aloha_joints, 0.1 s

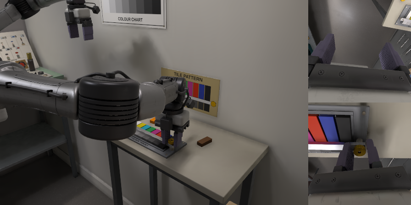R joints 97 80 -111 105 88 -77 -167, 434 -495 44, -1 -1 -100, 21 -98 0, 30. L joints 115 15 -87 95 115 -97 82, 449 -11 331, 0 0 -100, 0 -100 0, 94. Torso joints 455. Base. Camera -92 -922 464, 67 63 -39, 68 -73 -3
[2.005, 0.265, -1.515, 1.652, 2.005, -1.698, 1.427, 1.00, 1.700, 1.394, -1.935, 1.824, 1.532, -1.347, -2.922, 0.32, 0.455, 0.000, 0.000, 0.000]

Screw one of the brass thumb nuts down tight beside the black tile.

[2.005, 0.265, -1.515, 1.652, 2.005, -1.698, 1.427, 1.00, 1.700, 1.393, -1.935, 1.824, 1.532, -1.347, -2.921, 0.13, 0.455, 0.000, 0.000, 0.000]
